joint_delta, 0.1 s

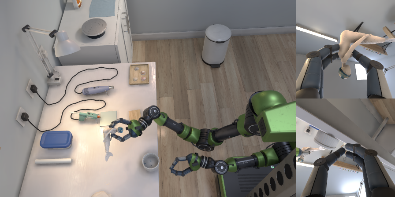R joints -100 34 57 -111 -29 -20, -23 593 770, -24 94 -23, -75 -33 -58, 0, tips 0 -9 145, 12 7 145, -12 6 146. L joints 72 24 98 -82 -73 6, 100 879 987, -30 85 44, -89 -9 -44, 24, tips 0 21 145, 12 -21 146, -12 -20 145. Torso joints 355. Camera -463 649 2061, 57 5 -82, 0 -100 -6

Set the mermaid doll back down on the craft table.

R491470509527491501500t500499500i500501500m500501500 L520518505579564359485t500478491i500518494m500517494
